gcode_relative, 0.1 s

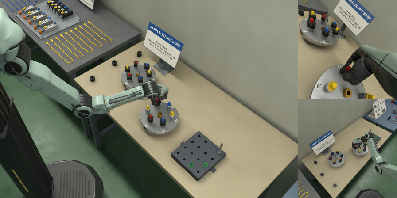R 693 126 978, 0 0 -100, 59 81 0, 12, tips 18 35 148, 23 80 150, 8 53 80, -13 49 71. Base. Camera 502 -1016 2328, 8 65 -75, 99 -13 0

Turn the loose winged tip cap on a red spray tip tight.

G91 G1 X0.0 Y0.0 Z0.0 A-0.1 B0.2 C-5.6 S0.0
M100 (thumb) 1.0 0.3 -0.2
M100 (ring) 0.0 0.5 -1.6
